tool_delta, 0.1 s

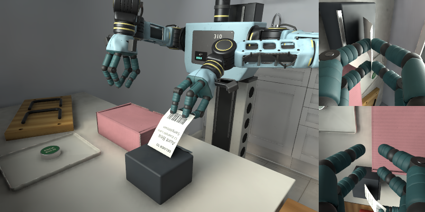R -117 147 629, -12 98 -12, 69 17 70, 16, tips 19 -16 131, 19 16 131, -19 16 131, -19 -16 131. L 53 192 497, -58 57 -58, -40 -82 -41, 0, tips 19 5 129, 19 -7 130, -19 -6 130, -19 6 130. Base. Camera 348, 0 33 94, 100 0 0

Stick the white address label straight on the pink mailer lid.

R500500500500500500501i500500500m500500500r500500500 L463520477t500492496i500514493m500514492r500487493 B500500500
